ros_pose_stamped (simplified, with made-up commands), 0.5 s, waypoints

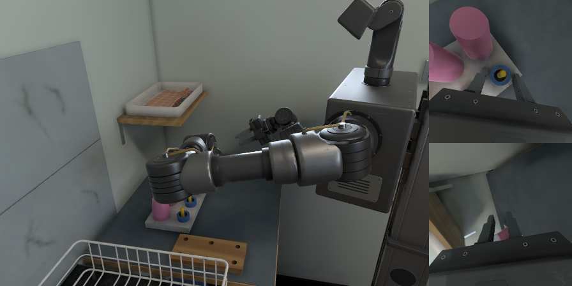R 522 -156 977, 82 27 -50, -47 -15 -87, 25. L 566 114 880, 49 -28 -83, -50 -86 0, 54. Base. Camera -3 888 1531, 48 -76 -44, -86 -52 -3
right_pose: {position: {x: 0.5218, y: -0.1558, z: 0.9768}, orientation: {x: -0.700, y: 0.508, z: -0.294, w: 0.405}}
right_gripper: {position: 0.0251}
left_pose: {position: {x: 0.5660, y: 0.1145, z: 0.8802}, orientation: {x: 0.922, y: -0.250, z: 0.285, w: 0.075}}
left_gripper: {position: 0.0544}
base: {forward: 0.0000, left: 0.0000, turn_left: 0.000}

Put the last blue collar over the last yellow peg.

left_pose: {position: {x: 0.5579, y: 0.1181, z: 0.9048}, orientation: {x: 0.922, y: -0.250, z: 0.285, w: 0.075}}
base: {forward: 0.0001, left: 0.0000, turn_left: 0.000}
